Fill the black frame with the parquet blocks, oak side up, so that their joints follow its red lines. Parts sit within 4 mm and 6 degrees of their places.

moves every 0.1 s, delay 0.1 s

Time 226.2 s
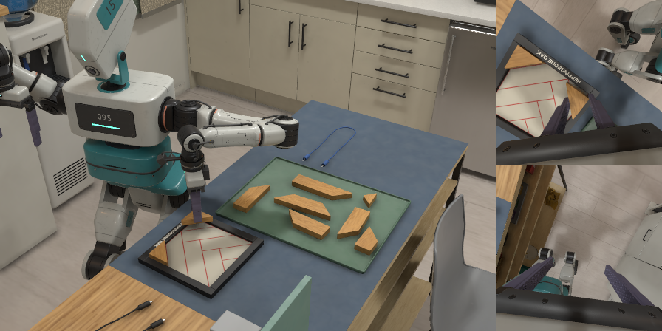C534 R327719617500600500405500531128e279666673 L458770588500600501481499598047e525717620

L500513500
L499510501
L500505502
hold
hold
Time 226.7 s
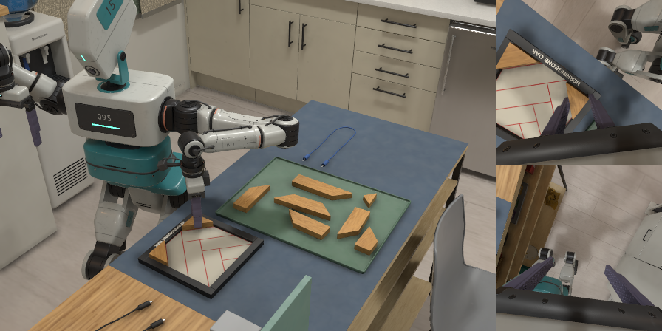C534 R327719617500600500405500531128e279666673 L458775588500600500481500598047e525717621

L500500500500500500512
hold
hold
hold
hold
L500495500
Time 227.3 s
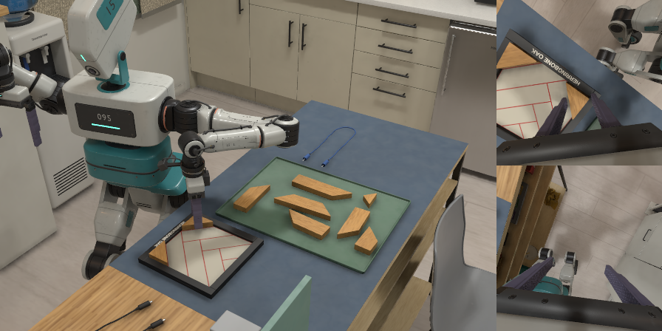C534 R327719617500600500405500531128e279666673 L458775588500600500481500598059e525717621

L500489500
L504482501500501500500
L511478502500503500500
L526478505500506500500
Re500500500 L542482508500510500500e510511542
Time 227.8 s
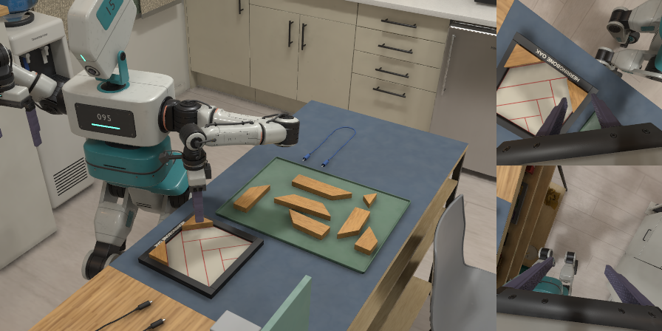C534 R327719617500600500405500531128e279666673 L462766589500600500484500599059e527717626

L553489511500513500500e509513556
L558495512500515500500e504504562
Re501499500 L561499513501515499500e499491565
Re501499500 L562500514500515499500e493479563
L562500514500515499500e488470557
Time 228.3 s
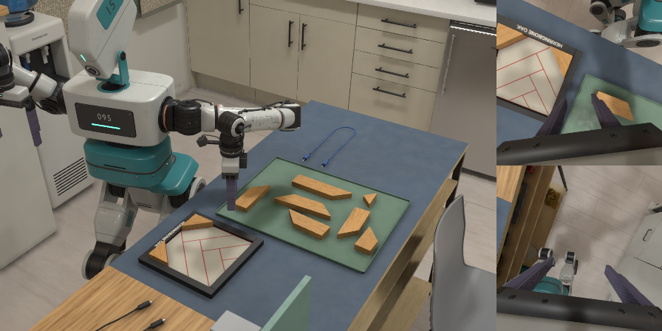C534 R327719617500600500405500531128e280666674 L492762595499600501510499600059e528716660

L562499514500515498500e487476545
L562501515499516498500e488491533
L562505516499516499500
L560509516500514499500
L556512515500513499500
